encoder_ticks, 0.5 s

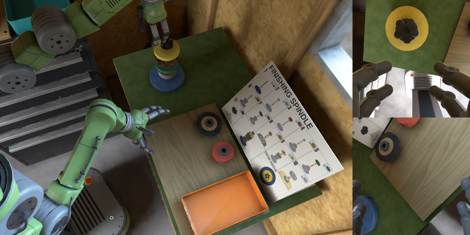R joints -22 -48 79 87 124 110 -42, 477 -129 169, 54 -15 -83, -79 -43 -44, 126, tips 18 -74 147, 18 74 147, -18 74 147, -18 -74 147. L joints -10 52 56 7 113 156 -152, 644 103 324, -2 1 -100, -8 -100 0, 55, tips 18 37 147, 18 -34 147, -18 -34 147, -18 34 147. Torso joints 744. Base. Camera 283 -482 1073, 28 34 -90, 80 -60 2
1794,1501,2952,3043,3464,3296,1575,126,18,-74,147,18,74,147,-18,74,147,-18,-74,147,1939,2639,2684,2126,3332,3822,317,55,18,37,147,18,-34,147,-18,-34,147,-18,34,147,744,0,0,2048

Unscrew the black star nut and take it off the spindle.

1726,1510,2911,3068,3536,3010,1249,126,18,-74,147,18,74,147,-18,74,147,-18,-74,147,1957,2791,2370,2238,3467,3662,418,49,18,33,147,18,-33,147,-18,-33,147,-18,33,147,743,0,0,2048
